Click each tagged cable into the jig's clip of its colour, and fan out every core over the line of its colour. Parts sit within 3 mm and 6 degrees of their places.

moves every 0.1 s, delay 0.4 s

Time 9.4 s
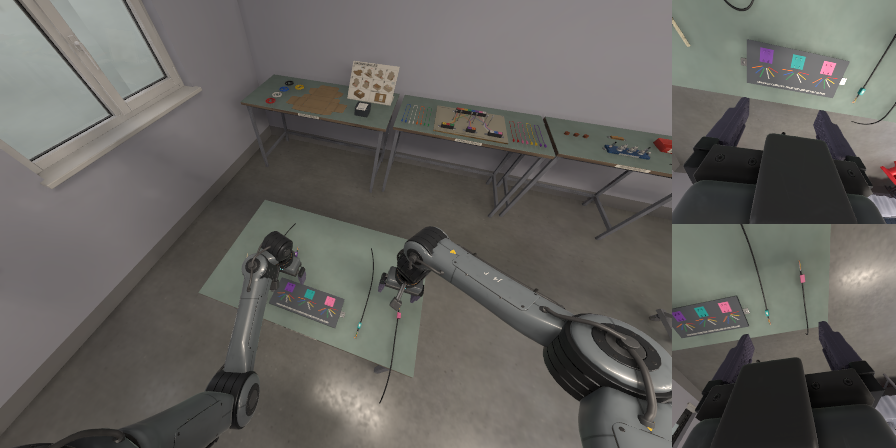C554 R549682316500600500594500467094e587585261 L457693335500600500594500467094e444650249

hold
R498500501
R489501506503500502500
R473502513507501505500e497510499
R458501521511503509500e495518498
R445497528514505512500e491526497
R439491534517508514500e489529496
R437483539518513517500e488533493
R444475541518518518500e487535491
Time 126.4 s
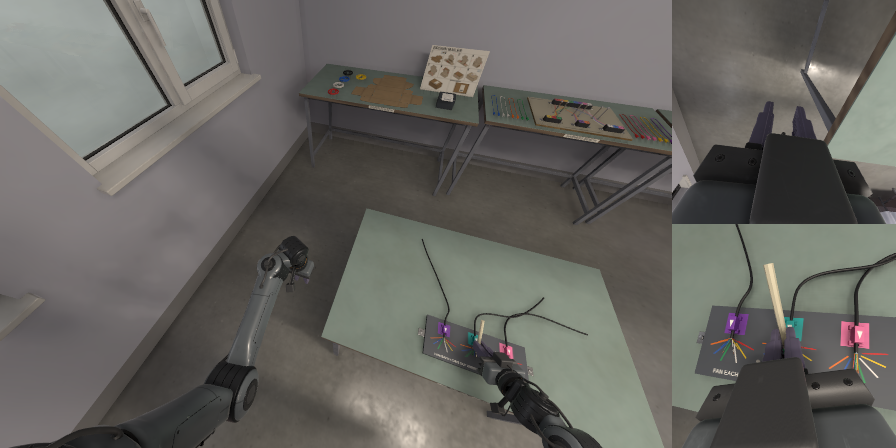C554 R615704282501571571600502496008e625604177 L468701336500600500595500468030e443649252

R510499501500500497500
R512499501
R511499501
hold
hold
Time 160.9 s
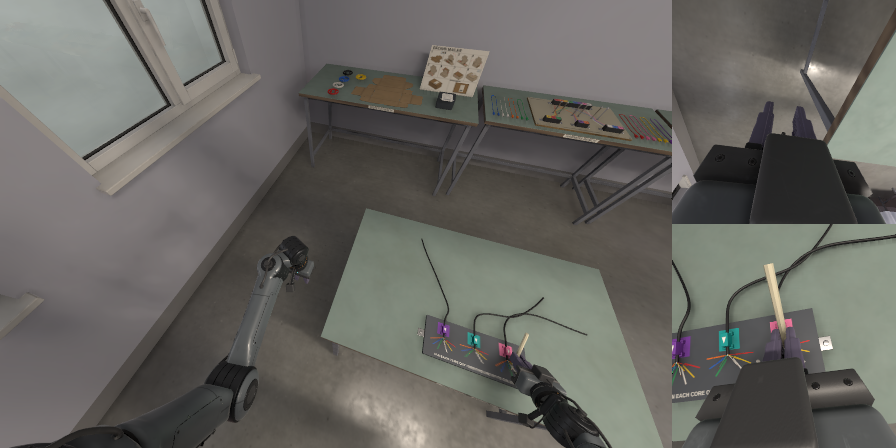C554 R641702273523571567594500467008e625600172 L468701336500600500595500468030e443649252

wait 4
R497500498
R495500495
R494500494
R495500495
R498502498
R500505499
R500506500
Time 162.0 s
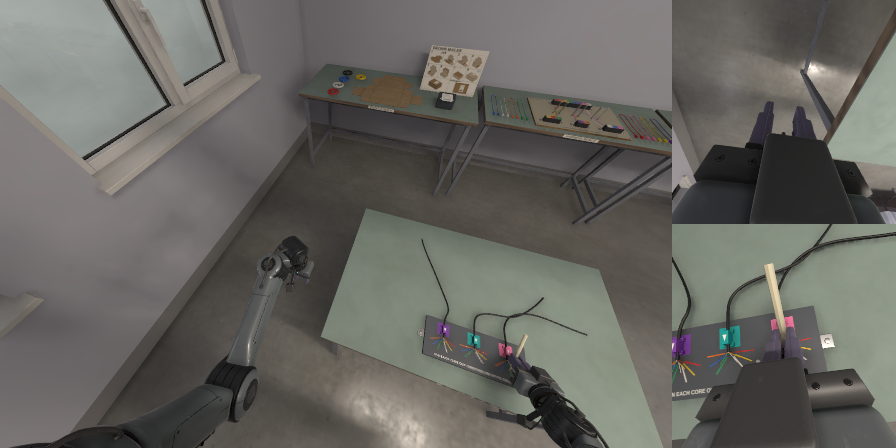C554 R640703272523571567594500467008e625599171 L468701336500600500595500468030e443649252

R499505500
R499503500
hold
hold
R500498500
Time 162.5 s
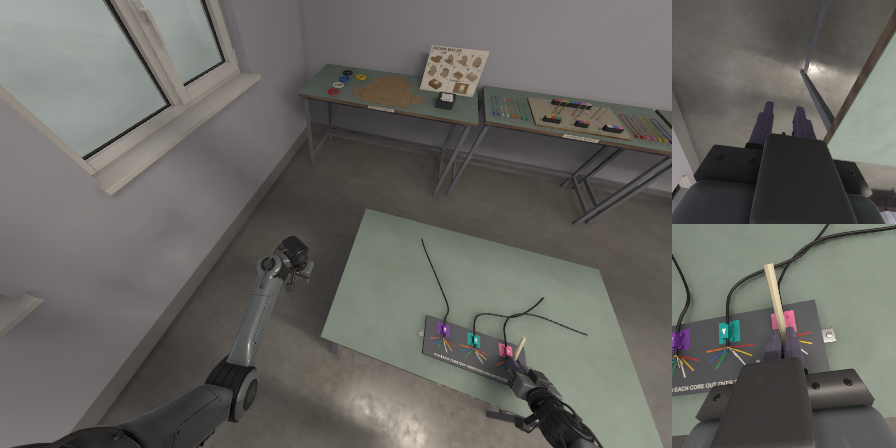C554 R639704271523571567594500467008e625600171 L468701336500600500595500468030e443649252

R500495500
R503494503
R506496506
R506498507
R505499505
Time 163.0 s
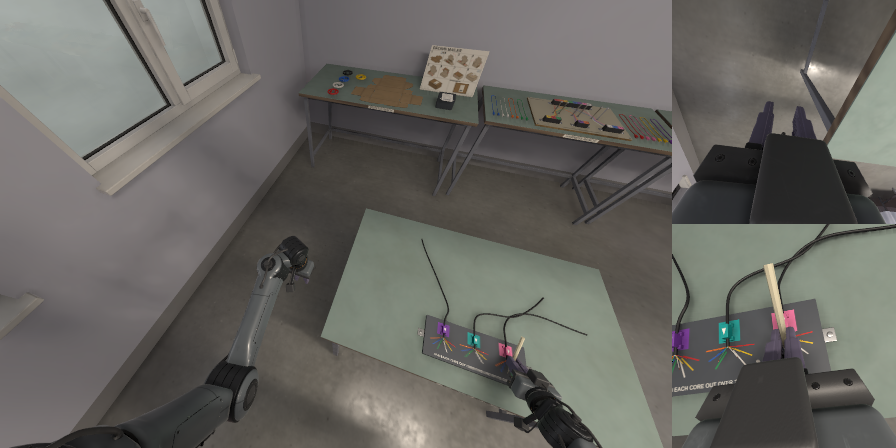C554 R638704271523571567594500467008e625600171 L468701336500600500595500468030e443649252

R503501502
R501503501
R499504500
R499504500
hold
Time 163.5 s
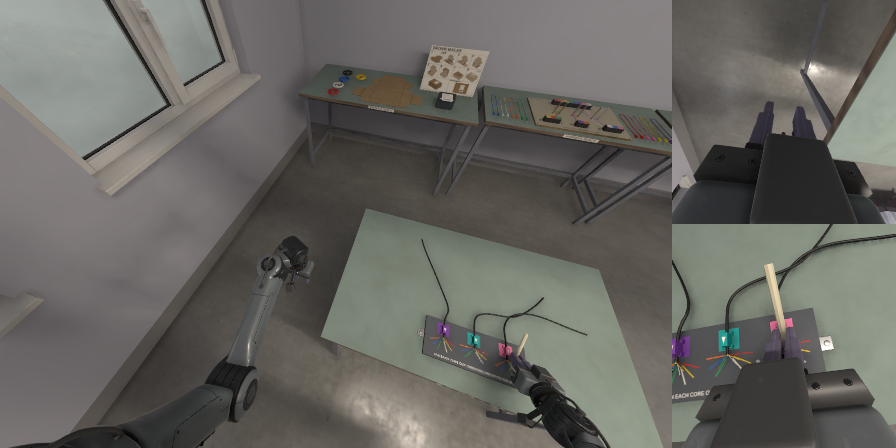C554 R641703273523571567594500467008e625600172 L468701336500600500595500468030e443649252

R499501500
R496500500
R493500501500501500500
R492501502500507501500
R494501502500512501500
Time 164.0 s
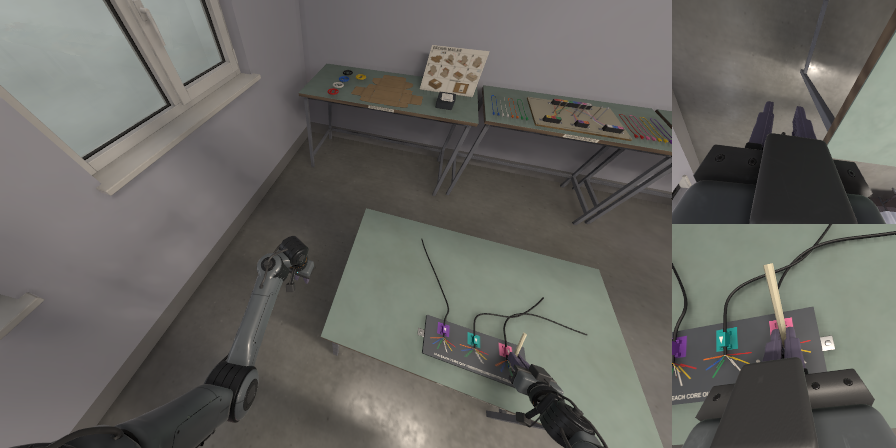C554 R641704273523571567594500467008e625601172 L468701336500600500595500468030e443649252

R495500502500512501500e499504505
R496500502500510501500
R498500502
R498500502501502500500
hold
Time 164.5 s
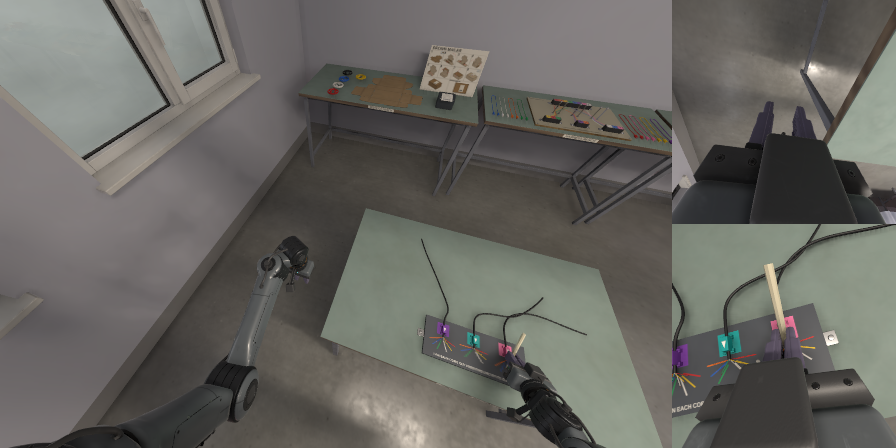C554 R639704274531571563590499456008e624603173 L468701336500600500595500468030e442649252

hold
hold
hold
hold
R498500502500499501500
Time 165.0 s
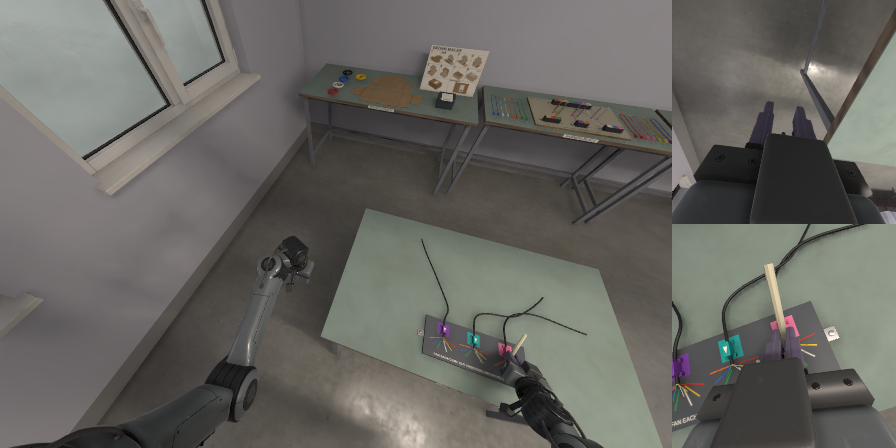C554 R639704274536571561587499450008e624604174 L468701336500600500595500468030e442649252

R499498501500496501500
R500496500501493501500
R505495498501490500500
R511495497500489500500
R510496498500492500500
R507498500500495500500
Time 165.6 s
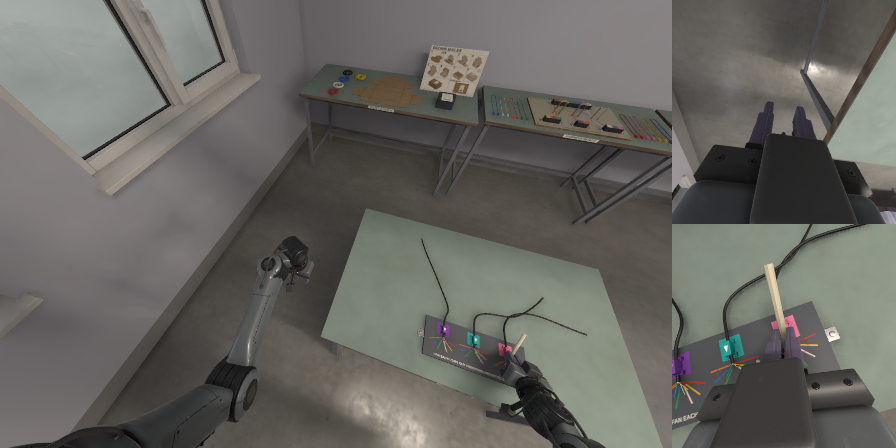C554 R638704274534571562588500452008e624603174 L468701336500600500595500468030e442649252

R502502500
R501504500
R500505500
R500505500
R500503500
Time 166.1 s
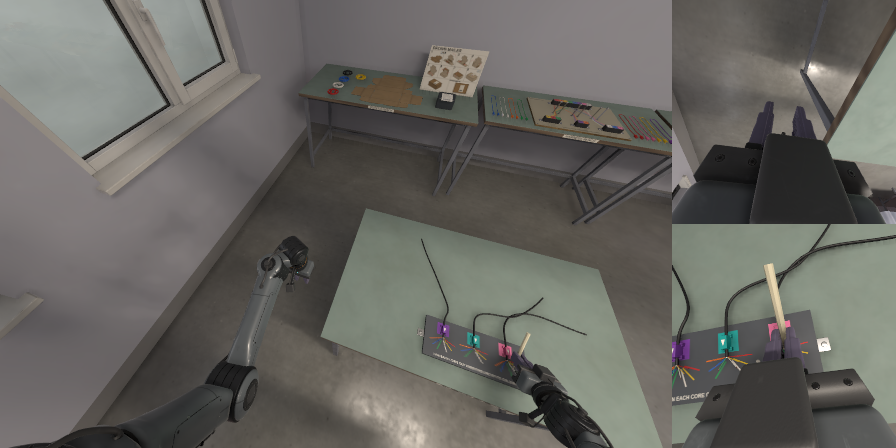C554 R642702273524571567594500467008e626599172 L468701336500600500595500468030e442649252

R499501500500499500500
R496500500500496500500
R493500500500494500500
R492500500500493500500
R491500499500494501500
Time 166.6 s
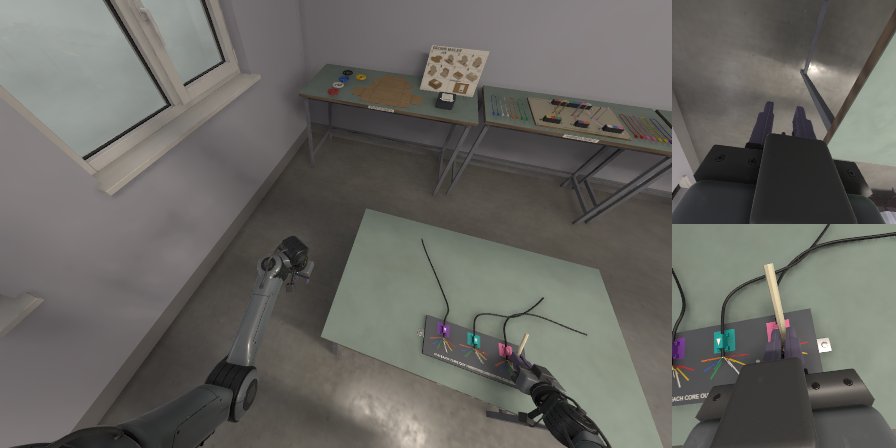C554 R642704273523571567594500467008e625601173 L468701336500600500595500468030e442649252

R491500499500496502500
hold
hold
R494501500
R493501500
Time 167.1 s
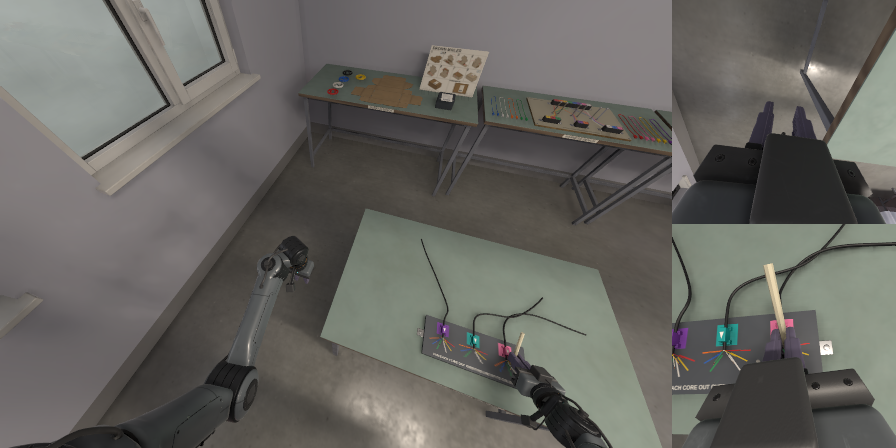C554 R641704273518570569597499476008e625600173 L468701336500600500595500468030e442649252

hold
hold
hold
R498498500500501501500
R501495500500502501500
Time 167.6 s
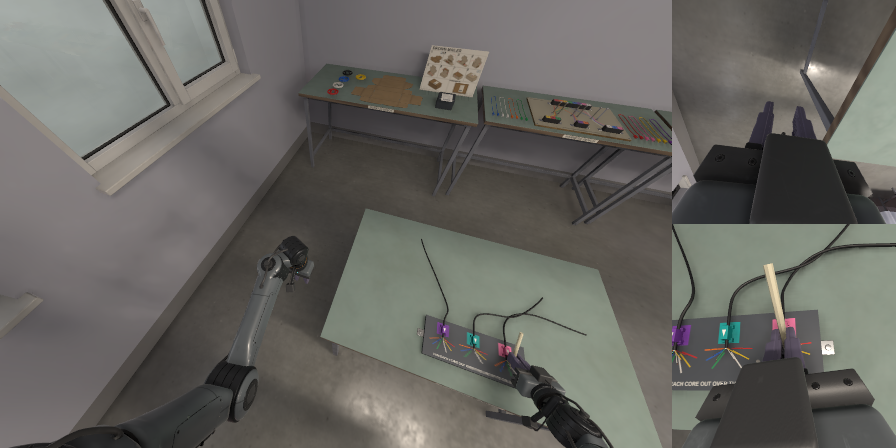C554 R640704273517570569597499478008e625600173 L468701336500600500595500468030e442649252

R501495500500506501500
R501497500500510501500
R500500500500507500500
R499503501
R500504500
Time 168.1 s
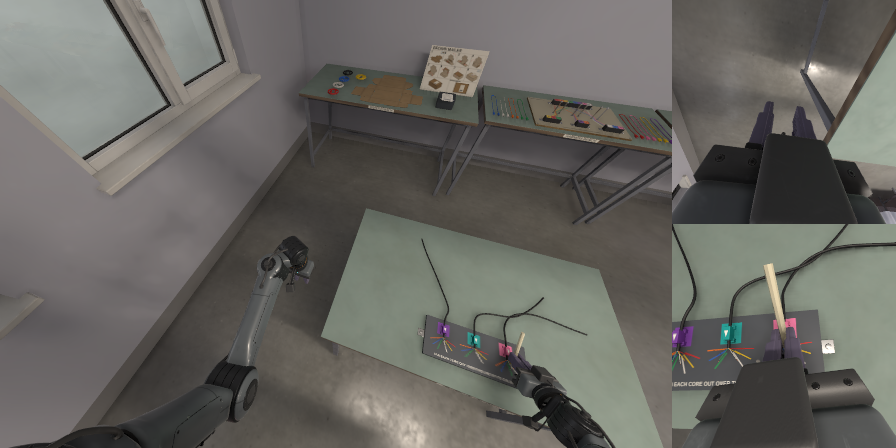C554 R640703273517570569597500476008e626599172 L468701336500600500595500468030e442649252

R500504500
hold
R501501500
R502500500500497500500
R502500500500494500500
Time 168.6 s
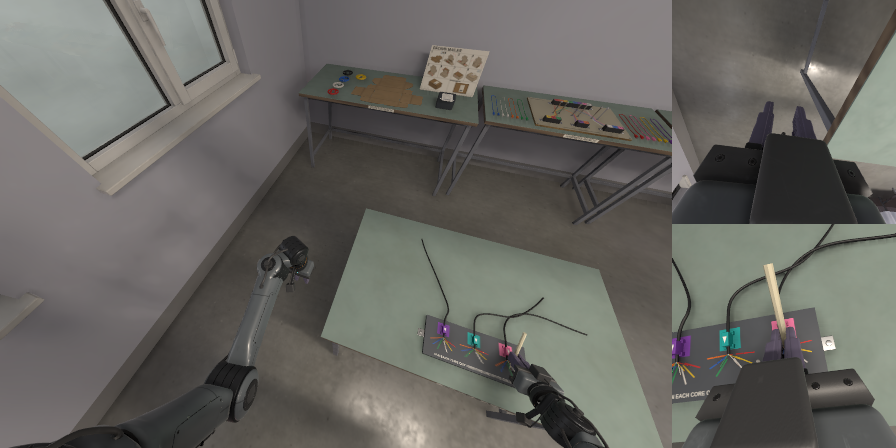C554 R640703273523570567595500467008e625600172 L468701336500600500595500468030e442649252

R503500499500493500500
R504500499500494499500
R505500499
R506500499499499498500
hold
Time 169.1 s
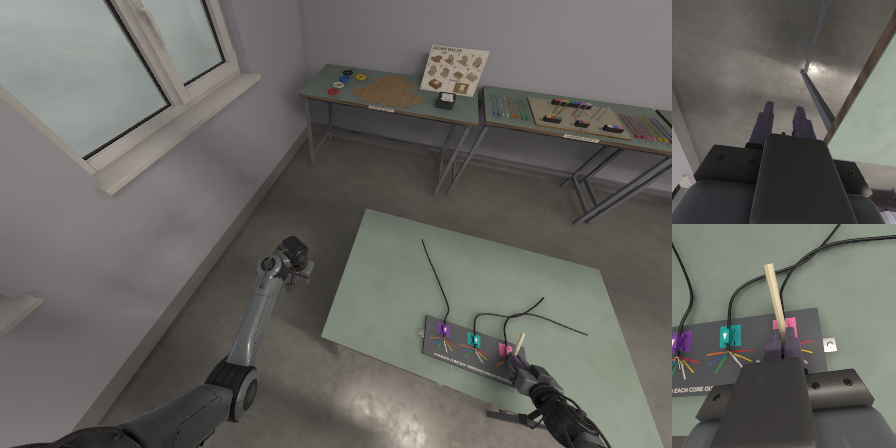C554 R640704273519571568596501472008e625600173 L468701336500600500595500468030e443649252

hold
hold
hold
hold
R507500499
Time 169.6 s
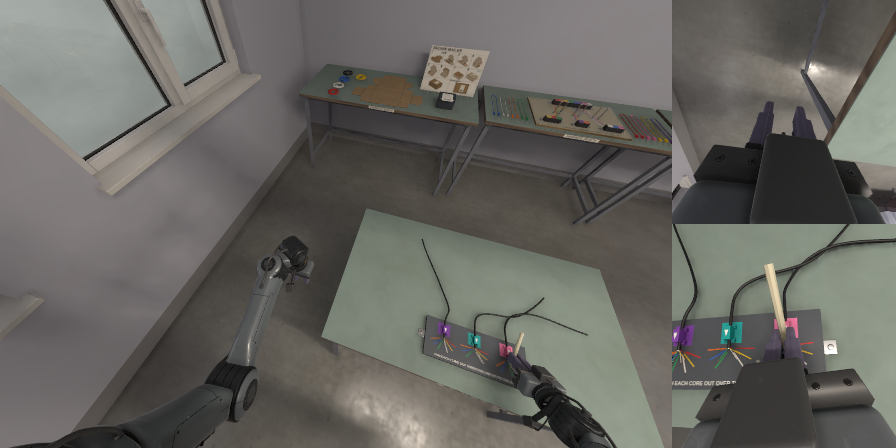C554 R640704273515571569597501478008e626600173 L468701336500600500595500468030e443649252

hold
R505499499500501498500
R503497499500505498500
R500494500499509499500
R498488504493508502500
R498484508486504505500
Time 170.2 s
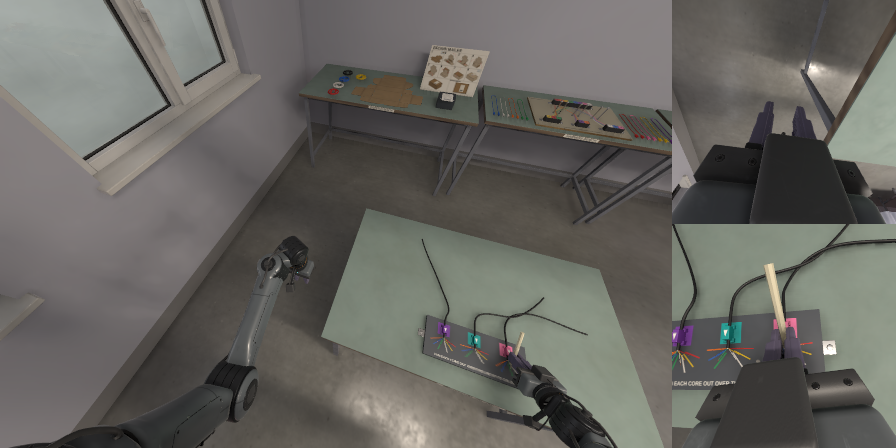C554 R640704273515571569597501478008e626600173 L468701336500600500595500468030e443649252

R503489511479501507500e506493526
R505499511473500509500e502506543
R504503510471500510500e497514556
R502504508471500510500
R501503507473500509500
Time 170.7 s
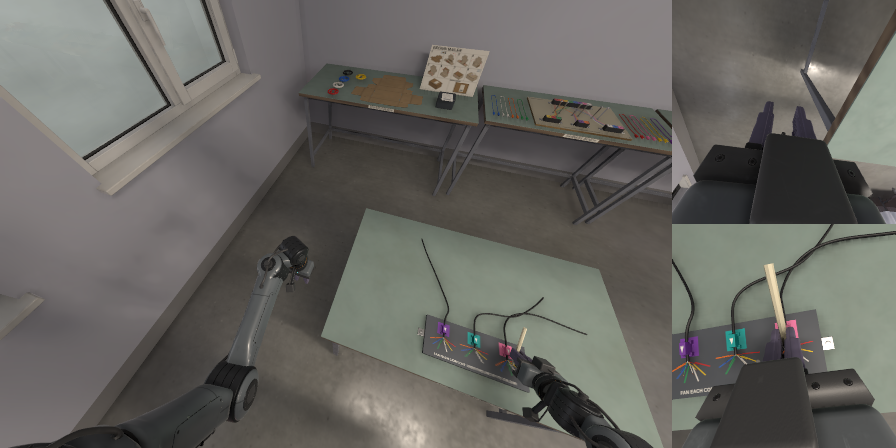C554 R640699275519581556595500467008e627597174 L468701336500600500595500468030e442649252

R500502506479500508500e484502567
R500501504485500505500
R501500501
hold
hold
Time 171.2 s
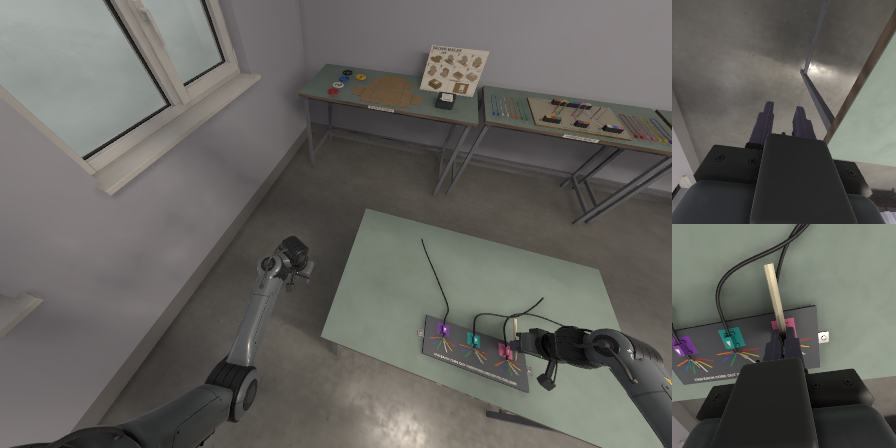C554 R642700280503599510595500468008e624603204 L468701336500600500595500468030e442649252

hold
hold
hold
R496500503500504501500
R492500506500508500500
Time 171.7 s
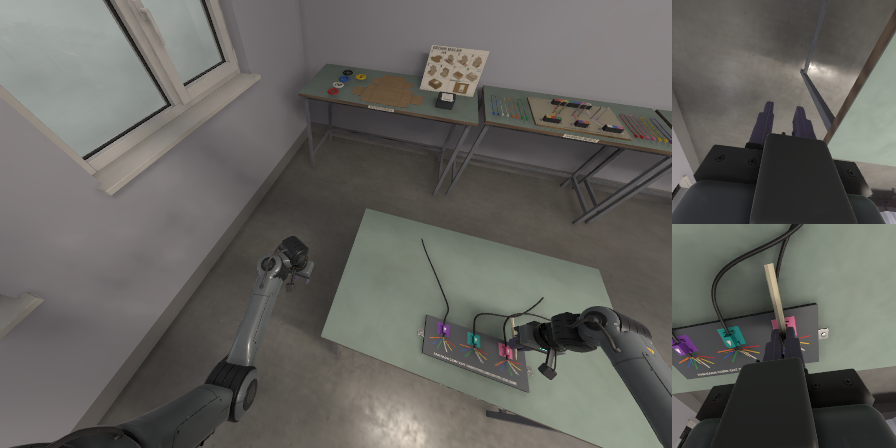C554 R642701280500600500595500468008e620602217 L468701336500600500595500468030e442649252

R484500511500514500500
R477501516500521500500
R472501519499526500500
R468501521500529500500
R465501521500530500500
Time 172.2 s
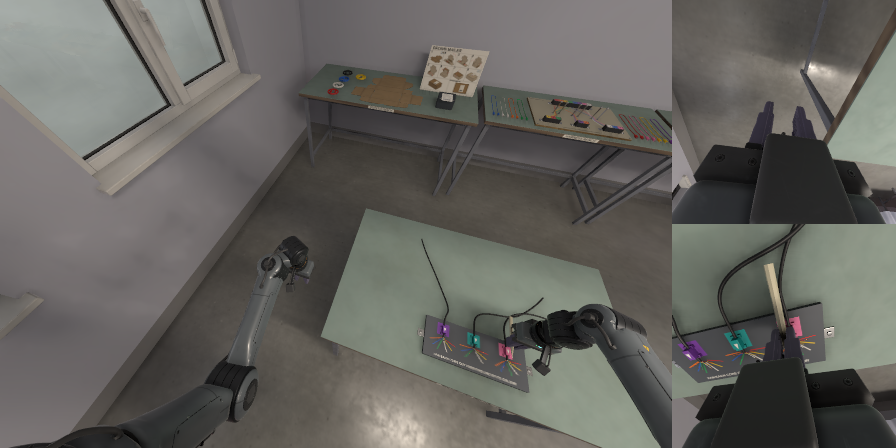C554 R640701282500600500591500459008e619603218 L468701336500600500595500468030e442649252

R464501519500531500500
R463501519500531500500
R462501518500531500500
R461500518500531500500
R462501517500529501500
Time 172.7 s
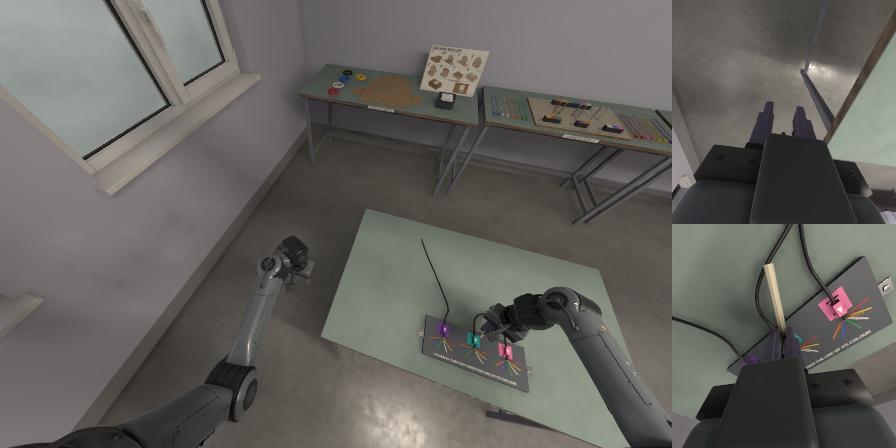C554 R622701293500600500558500419008e613608225 L468701336500600500595500468030e442649252

R469501514500523500500
R476500510500517500500e478520505
R480499509501515500500e470531500
R480501506500514500500e465532500
R478501508500515500500e459530502
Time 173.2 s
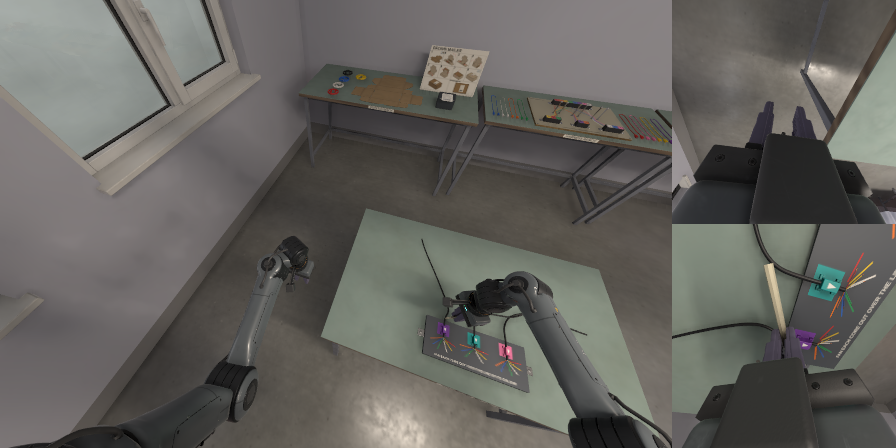C554 R602702303500600500505500400008e604614232 L468701336500600500595500468030e442649252

R474501511500518500500e453528502
R471502511500521499500e454524501
R465502513500524499500e455521499
R458500516500527499500e455518497
R453499519500529499500e459514495
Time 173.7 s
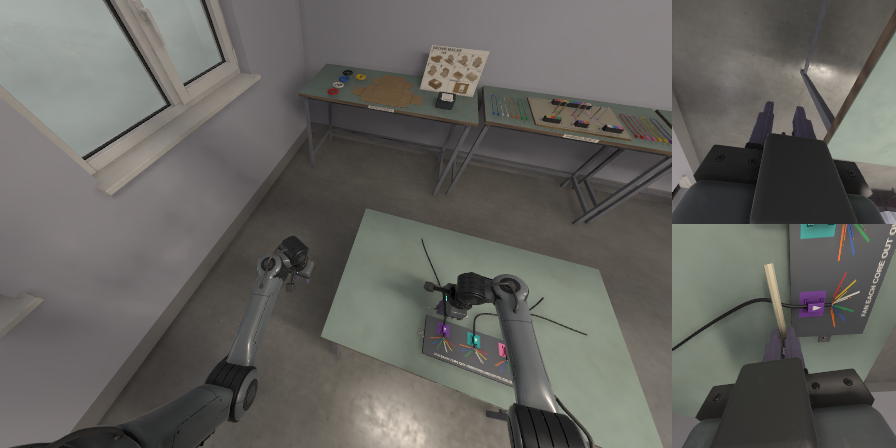C554 R589701308499600500475500403008e587628234 L468701336500600500595500468030e442649252

R451500520501530500500e466510496
R452500521501530500500e472506498
R453500522501529499500e474501503
R452500523501528499500e475496509
R452500523501527499500e475490515
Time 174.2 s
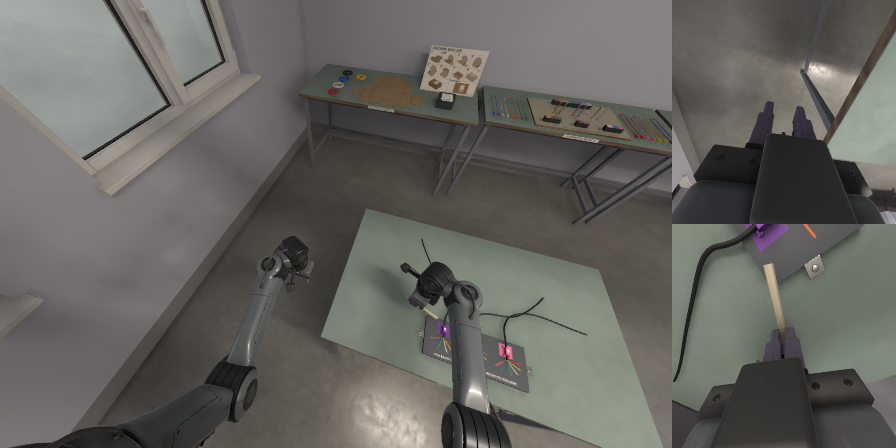C554 R567702316499600499432499427008e562638234 L468701336500600500595500468030e442649252

R459505521501523499500e476486518
R470515516501517500500e480484519
R483521509501511500500e486487516
R494522504e491490511
R500518500e494494508
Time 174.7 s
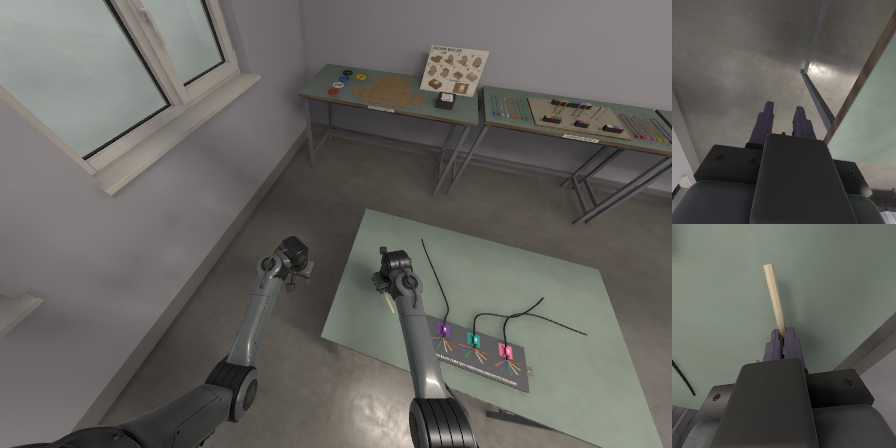C554 R540703328499600499404499473008e547637237 L468701336500600500595500468030e442649252

R501512500500500500500e497495506
R500506500
R500502500
hold
hold
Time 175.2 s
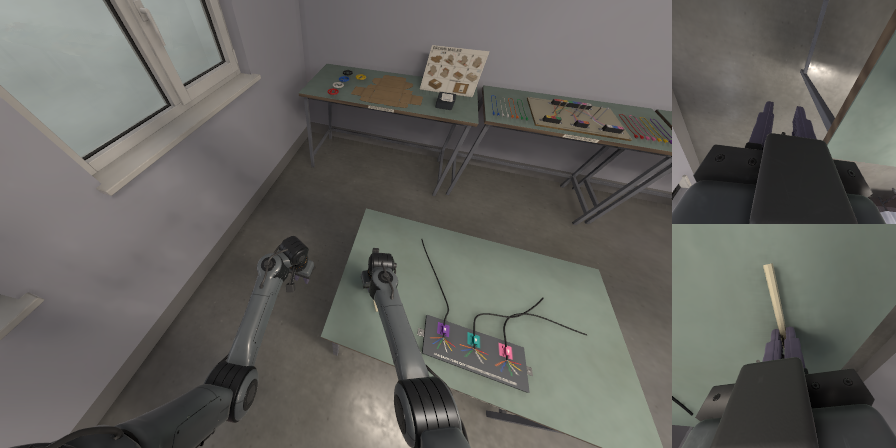C554 R534713331499600500401499486008e540630245 L468701336500600500595500468030e442649252

R500500501500500500532
hold
hold
hold
hold
hold
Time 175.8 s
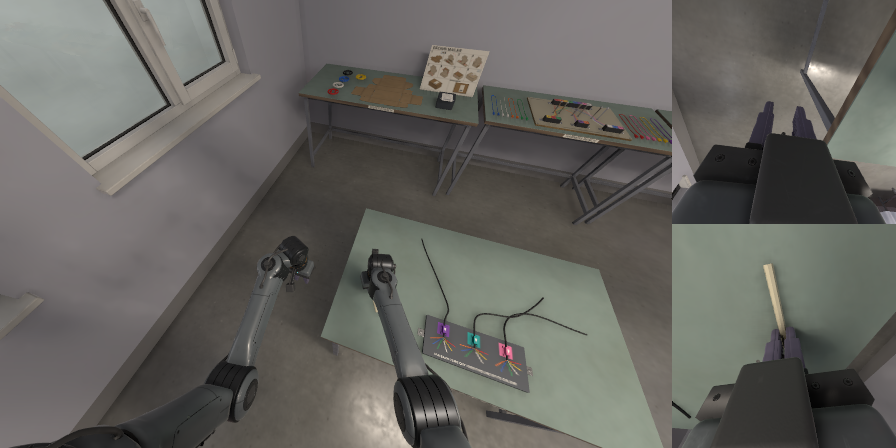C554 R534714331499600500401499486008e540629246 L468701336500600500595500468030e443649252

hold
R501497500
R501492500
R500484500
R500475499
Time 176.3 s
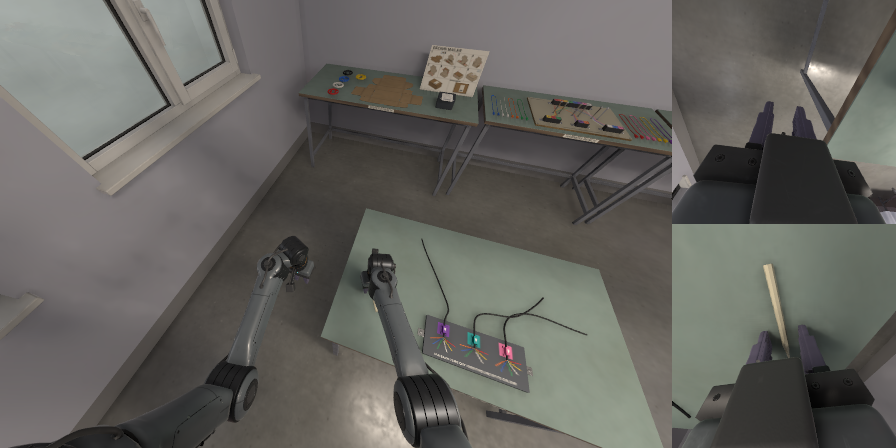C554 R534714331499600500401499486040e540629246 L468701336500600500595500468030e442649252

R501473493
R502476483
R502484476e503518476
R501493475e502515478
R501498480e503511484
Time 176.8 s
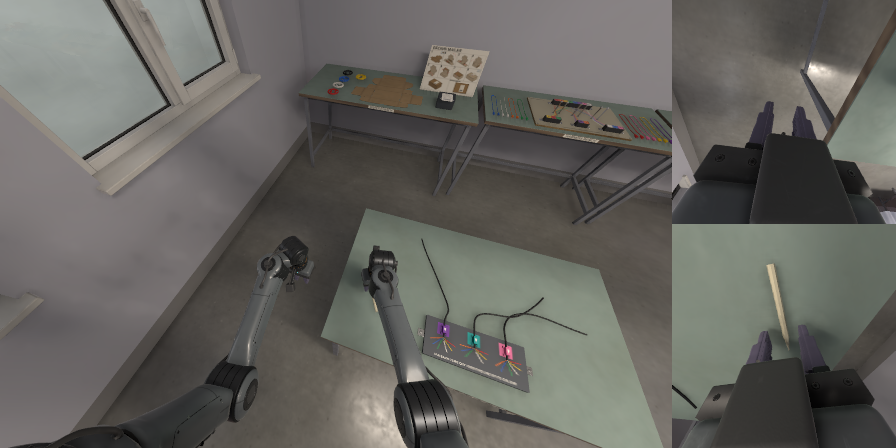C554 R534707331499600500401499486040e540632243 L468701336500600500595500468030e443649252

R501499487
R500499494
R500500498
hold
hold
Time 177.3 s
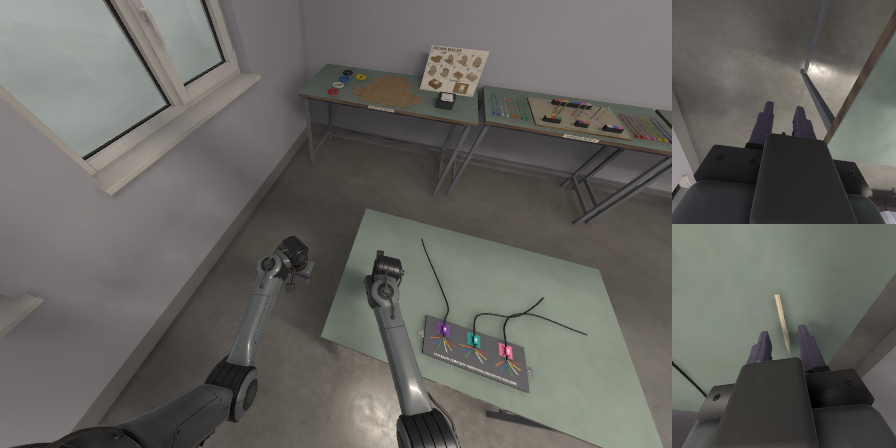C554 R535700320499600500401499486040e541641231 L468701336500600500595500468030e442649252

hold
hold
hold
hold
hold
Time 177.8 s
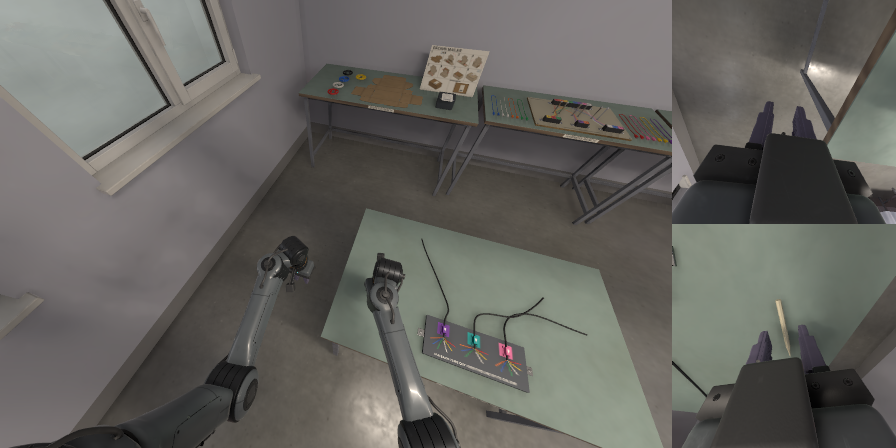C554 R535699319499600500401499486040e542642230 L468701336500600500595500468030e442649252

hold
hold
hold
hold
hold
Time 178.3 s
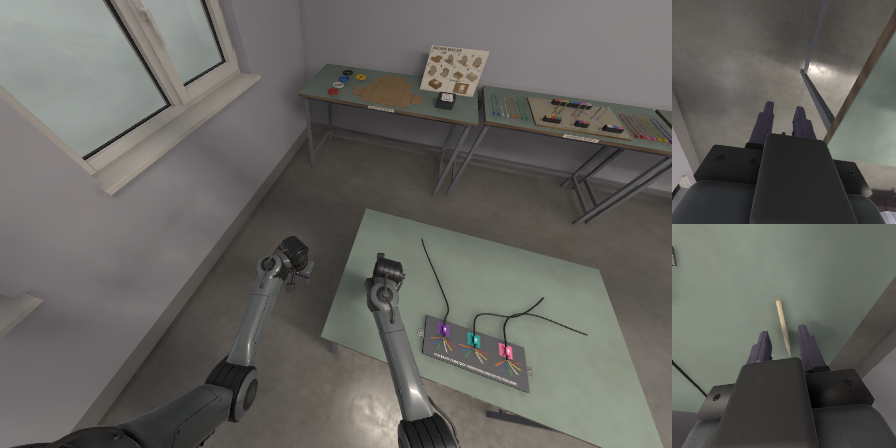C554 R535699319499600500401499486040e542642230 L468701336500600500595500468030e442649252

done
